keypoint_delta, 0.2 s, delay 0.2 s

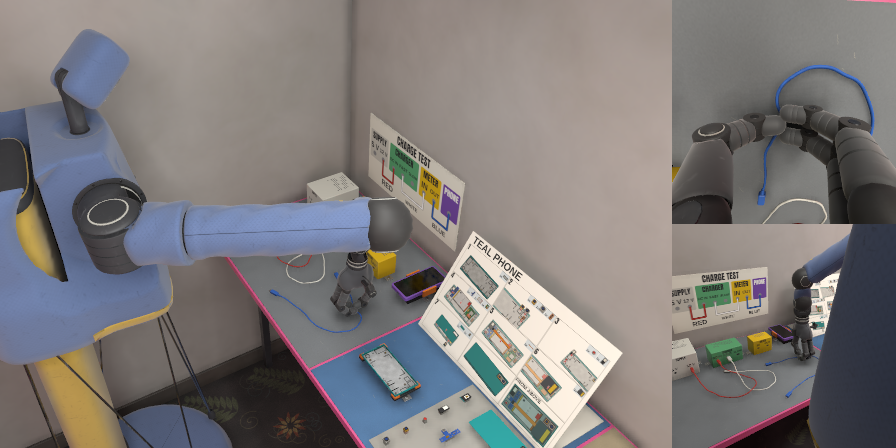R 49 1439 1421, -5 100 -3, -88 -6 -47, 0, tips 0 -9 159, 15 4 160, -15 5 161. Camera 1447, 0 62 79, 100 0 0

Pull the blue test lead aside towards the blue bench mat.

R526500440499501500498500504t500507496i500495497m500494497
